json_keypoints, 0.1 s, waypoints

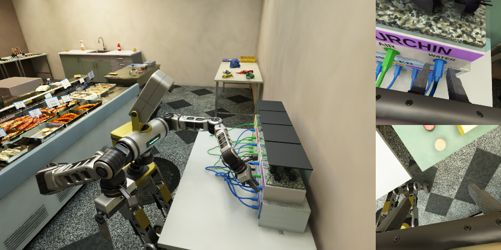R 351 -460 361, 0 0 -100, 0 -100 0, 110. L 644 86 181, 63 20 -75, 30 -95 0, 32. Base. Camera 760 -751 911, -45 77 -45, 87 50 -2
{"right": {"points": [350.6, -459.7, 480.6, 350.6, -394.7, 360.5, 350.6, -524.7, 360.6]}, "left": {"points": [568.3, 62.1, 271.2, 651.6, 61.0, 180.9, 636.1, 111.0, 181.2]}, "base": [0.0, 0.0, 0.000]}

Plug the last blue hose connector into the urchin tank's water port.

{"right": {"points": [350.6, -459.9, 480.4, 350.6, -394.9, 360.4, 350.6, -524.9, 360.4]}, "left": {"points": [515.6, 48.8, 311.3, 599.5, 47.6, 221.6, 583.9, 97.5, 221.6]}, "base": [0.1, 0.0, 0.000]}
